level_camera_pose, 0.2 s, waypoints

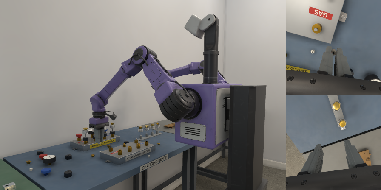R 153 167 1578, 0 100 0, -63 0 78, 50. L -227 308 1086, -1 100 0, -56 0 -83, 11. Base. Camera 405, 0 6 100, 100 0 0
R538542644500600500437500578050 L443577522499600500444500417011 B500500500

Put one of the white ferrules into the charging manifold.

L460575517500600500443500418000
